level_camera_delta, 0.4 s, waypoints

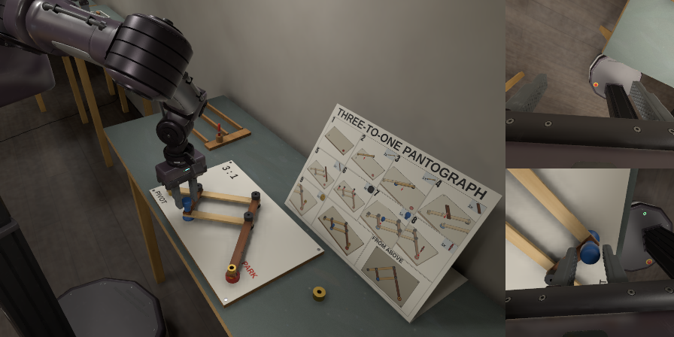R -172 631 722, 0 100 -1, -76 0 -65, 33. L -565 350 1271, 0 100 0, 79 0 -61, 110. Base. Camera 704, -1 60 80, 100 1 0

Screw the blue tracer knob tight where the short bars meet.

R501500500500500500487 L500500500500500500500 B500501500
